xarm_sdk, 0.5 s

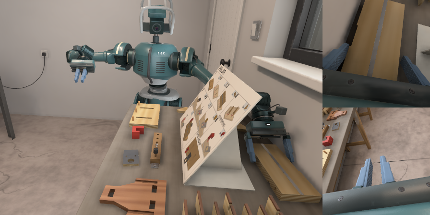R 490 -240 984, 81 29 -51, 34 -94 0, 18. L 695 589 862, 69 21 -69, 26 -97 -4, 110. Base. Camera 1320 368 1240, -90 -22 -37, -25 97 5
right.set_servo_cartesian([490.5, -240.0, 983.7, 179.9, -59.6, 19.8])
right.set_gripper_position(136)
left.set_servo_cartesian([694.8, 589.5, 862.5, -176.6, -46.3, 12.4])
left.set_gripper_position(850)
base.move(0.0, 0.0, 0.0)

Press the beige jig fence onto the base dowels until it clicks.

right.set_servo_cartesian([490.2, -239.9, 983.9, 179.9, -59.6, 19.8])
left.set_servo_cartesian([693.4, 585.6, 858.2, -179.5, -46.5, 12.3])
base.move(0.0, -0.2, 0.0)
